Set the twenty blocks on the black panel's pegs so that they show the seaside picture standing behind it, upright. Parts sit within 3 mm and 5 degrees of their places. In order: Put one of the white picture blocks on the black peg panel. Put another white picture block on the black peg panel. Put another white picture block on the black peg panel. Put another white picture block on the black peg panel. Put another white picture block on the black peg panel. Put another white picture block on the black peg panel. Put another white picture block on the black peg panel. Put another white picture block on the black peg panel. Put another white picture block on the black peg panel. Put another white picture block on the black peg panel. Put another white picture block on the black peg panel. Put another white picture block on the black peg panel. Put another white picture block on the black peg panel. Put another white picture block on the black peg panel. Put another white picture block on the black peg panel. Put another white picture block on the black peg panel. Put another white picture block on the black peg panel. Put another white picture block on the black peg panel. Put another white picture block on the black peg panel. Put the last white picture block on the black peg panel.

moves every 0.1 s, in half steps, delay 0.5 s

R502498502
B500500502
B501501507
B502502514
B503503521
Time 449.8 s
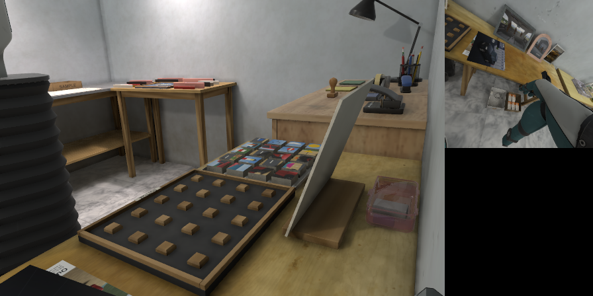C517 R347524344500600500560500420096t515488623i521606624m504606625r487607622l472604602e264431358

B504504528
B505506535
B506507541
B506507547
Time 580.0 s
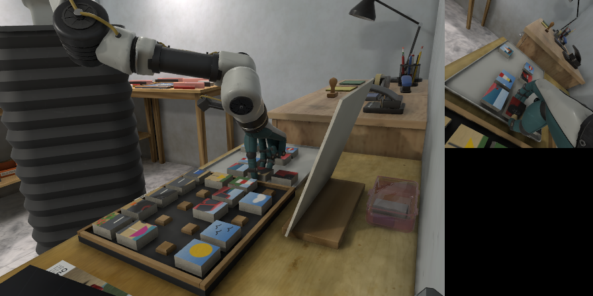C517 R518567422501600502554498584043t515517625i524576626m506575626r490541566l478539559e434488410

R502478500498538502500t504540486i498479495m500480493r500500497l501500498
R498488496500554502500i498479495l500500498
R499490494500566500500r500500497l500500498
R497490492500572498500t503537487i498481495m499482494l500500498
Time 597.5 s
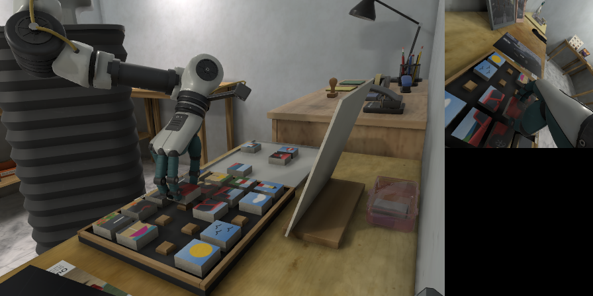C517 R477562385500600500446500416040t515519624i524574626m507574625r490543556l478542551e413494409

R500494500i500503500
R502492502
R502486502t500496500i499500500
R502478504t500494500i500501500m500501500r500499502l500499501
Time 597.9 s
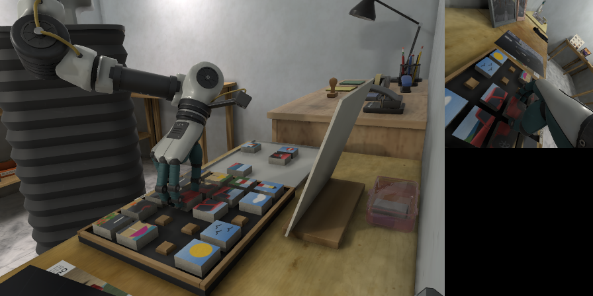C517 R477564385501600500446500416043t515518624i524576625m506576626r490543556l478542551e413494409

R502468504500498500500t500495500r500497503l501497503
R507464509500494502500t500499500r500498506l500498505
R521474525500482502500t500502500r500499504
R539486545500470500500t500503500l500500502
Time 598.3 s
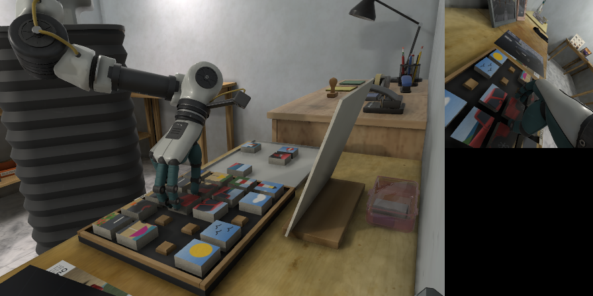C517 R477564385501600500446501416049t515515624i524579625m506579626r490543556l478542551e413493409

R560496569500454500500r500500502l501500502
R577498585500440500500
R584500594500434500500r500500502
R586502596498432498500r500500502l500500502
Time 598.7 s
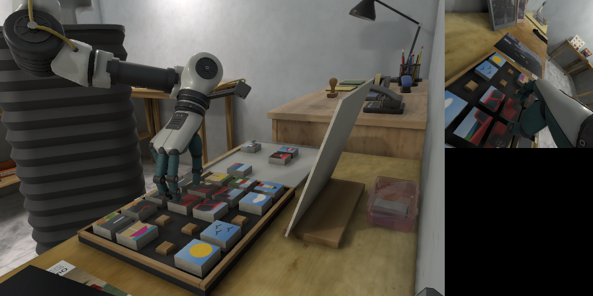C517 R479558387500600500451500413053t515511624i524580625m506580626r490540561l478539555e413492407

R586504596498432498500r500500502
R584504594500432498500r500500502l500500502
R584502594500432498500
R586504596500432498500
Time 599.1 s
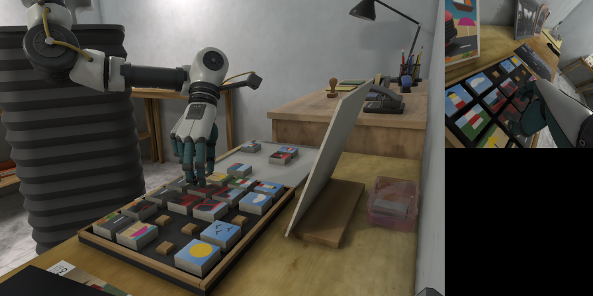C517 R491558399500600501480501402052t515513624i524580625m506580626r490540563l479539557e416500422

R586506596500432498500
R584506594500432498500
R577506585500438498500
R564508574500448498500
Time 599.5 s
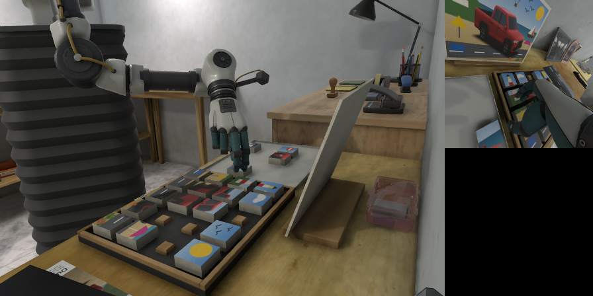C517 R508559418500600500526500404051t515513624i524580625m506580626r490540565l478539559e421503438

R548506554502460498500
R530504538502474500500
R516500518502486500500
hold
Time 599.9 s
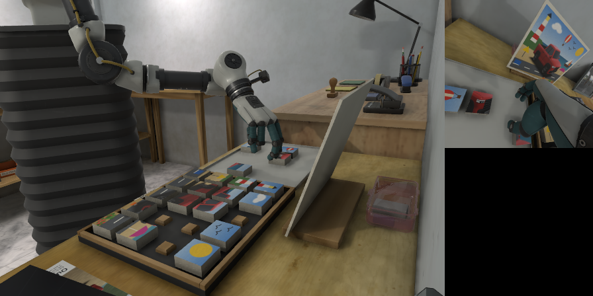C517 R527560439500600500570500429051t515513624i524580625m506580626r490540566l478539559e429503449

R498498500500500498500
hold
hold
hold
